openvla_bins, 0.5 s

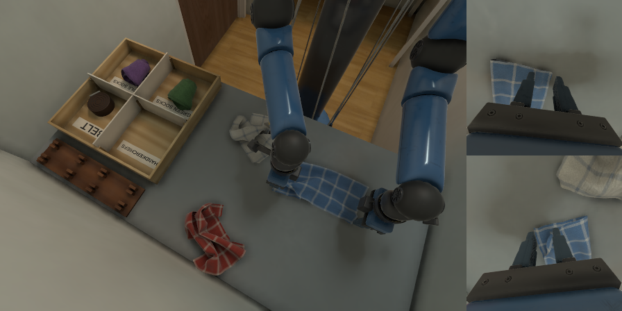R 130 68 693, 4 38 93, 40 -86 33, 32. L 357 168 646, 5 37 93, -45 84 -31, 36. Base. Camera 731, -4 -37 -93

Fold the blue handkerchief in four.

142 110 127 129 126 122 56 128 128 128 128 128 128 98 128 128 128
